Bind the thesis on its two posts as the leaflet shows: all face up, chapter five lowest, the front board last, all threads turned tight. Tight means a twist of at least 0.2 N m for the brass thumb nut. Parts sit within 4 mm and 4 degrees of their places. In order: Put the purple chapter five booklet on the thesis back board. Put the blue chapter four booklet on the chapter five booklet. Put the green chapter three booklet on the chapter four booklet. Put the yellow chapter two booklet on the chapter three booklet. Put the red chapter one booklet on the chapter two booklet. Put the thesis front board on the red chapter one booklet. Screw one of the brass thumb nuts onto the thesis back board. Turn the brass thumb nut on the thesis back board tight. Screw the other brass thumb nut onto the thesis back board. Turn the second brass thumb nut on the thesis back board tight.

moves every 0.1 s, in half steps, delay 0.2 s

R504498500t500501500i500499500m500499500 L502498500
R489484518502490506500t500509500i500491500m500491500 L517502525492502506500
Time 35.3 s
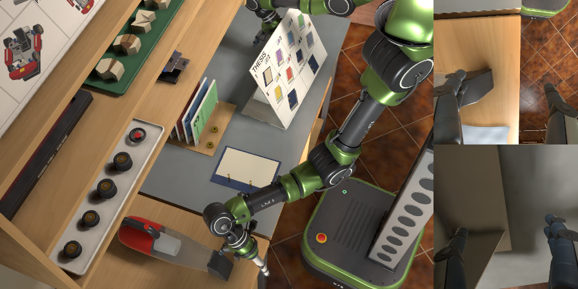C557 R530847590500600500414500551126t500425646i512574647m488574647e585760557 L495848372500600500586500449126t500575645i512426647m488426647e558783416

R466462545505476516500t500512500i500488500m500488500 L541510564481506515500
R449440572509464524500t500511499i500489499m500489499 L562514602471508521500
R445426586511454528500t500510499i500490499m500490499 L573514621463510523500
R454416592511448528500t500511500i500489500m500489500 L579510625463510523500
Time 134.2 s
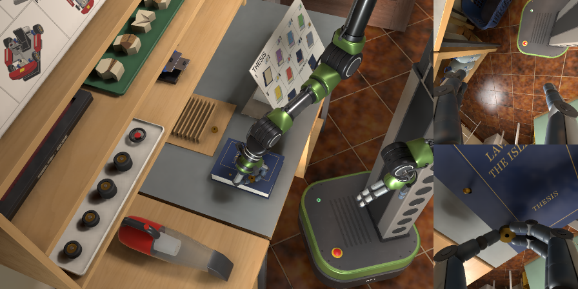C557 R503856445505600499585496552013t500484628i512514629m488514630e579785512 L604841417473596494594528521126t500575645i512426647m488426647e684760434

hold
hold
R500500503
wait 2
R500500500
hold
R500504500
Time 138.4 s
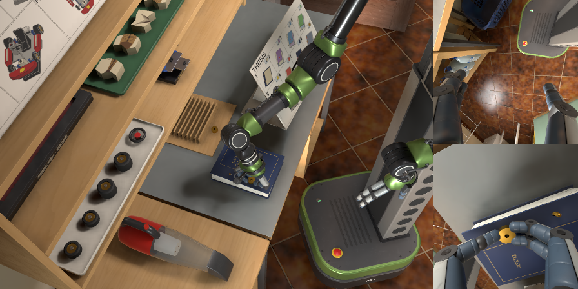C557 R503859445497600504437495577013t500484628i512514629m488514629e561777504 L604841417473596494594528521126t500575645i512426647m488426647e683760434

R497504503496646502500
R499504504497642503500
R499502504497634503500
R499502502497614503500
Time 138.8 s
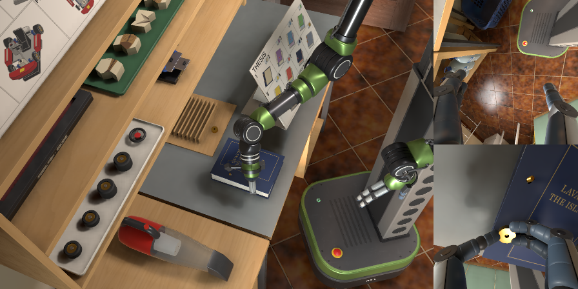C557 R503859445501600505515494599013t500484628i512514629m488514629e572783510 L604841417473596494594528521126t500575645i512426647m488426647e683760434

R499502502496576505500
hold
hold
hold
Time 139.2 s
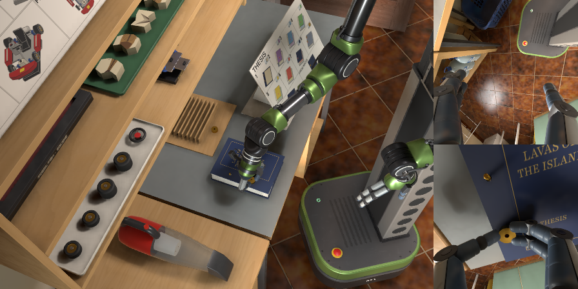C557 R503859445502600503561496579013t500484628i512514629m488514629e577784512 L604841417473596494594528521126t500575645i512426647m488426647e683760434

hold
Rt500515491i500487493m500486492
R500498503500498500500t500507496i500494497m500493497
R500494503498484499500t500499500i500500501m500499500
R500490503498466499500t500498500i500501500m500501500
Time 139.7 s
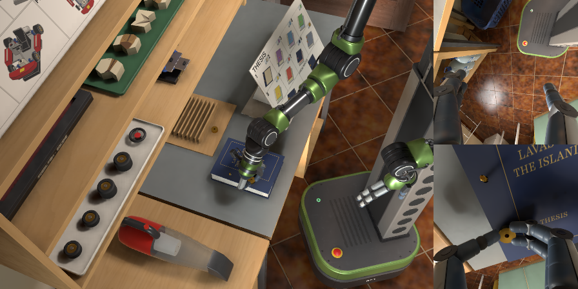C557 R503859445502600503563497578013t500484628i512514629m488514629e577784512 L604841417473596494594528521126t500575645i512426647m488426647e683760434

R502490501498432499500t500498500i500503500m500503500
R500492500500402500500t500498499i500504499m500504499
R500494500499378502500t500492500i500510500m500510500
R501498498497364500500t500491500m500510500
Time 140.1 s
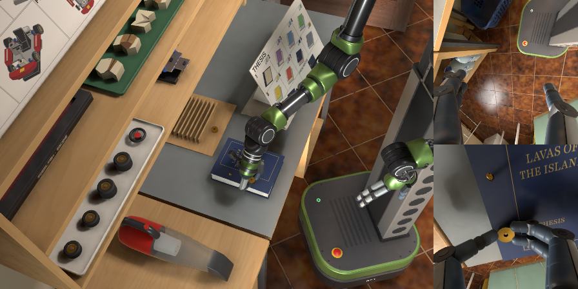C557 R503858445502600504542496591019t500480629i512516630m488517630e575784512 L604841417473596494594528521126t500575645i512426647m488426647e684760434

R501498498497358497500m500506501
R501498498497356497500t500499500m500502500
R501496498497356497500
R503496500500358497500
